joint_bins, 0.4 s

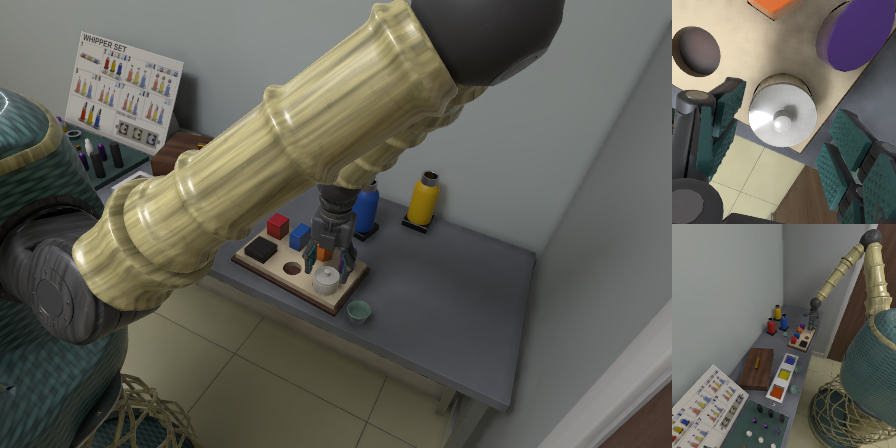R joints 159 40 -2 138 -72 -37 36, 481 -348 89, 1 1 -100, 23 -97 0, 68. Torso joints 636. Base. Camera -137 -627 765, 71 32 -63, 48 -87 10

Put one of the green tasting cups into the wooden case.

149 143 121 125 135 106 79 155 127 128 128 128
